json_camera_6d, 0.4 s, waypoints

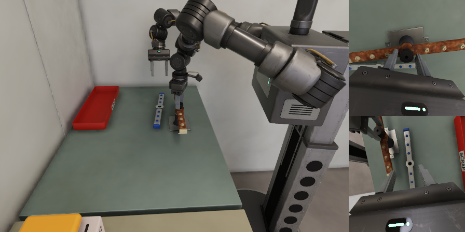R -77 -220 1149, 3 100 3, -100 3 -6, 61. L 24 -56 1040, -1 86 51, -29 48 -83, 46. Base. Camera 1442, 1 -86 -51
{"right": {"position": [-0.077, -0.220, 1.149], "rotation": [0.061, 0.028, -0.998, -0.998, 0.030, -0.060], "gripper": 0.061}, "left": {"position": [0.024, -0.056, 1.040], "rotation": [0.958, 0.151, -0.246, -0.288, 0.485, -0.826], "gripper": 0.046}, "base": [0.000, 0.000, 0.000]}

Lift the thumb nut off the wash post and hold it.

{"right": {"position": [-0.077, -0.220, 1.149], "rotation": [0.061, 0.028, -0.998, -0.998, 0.029, -0.060], "gripper": 0.061}, "left": {"position": [0.024, -0.057, 1.041], "rotation": [0.426, 0.461, -0.778, -0.905, 0.210, -0.371], "gripper": 0.046}, "base": [0.000, 0.000, 0.000]}
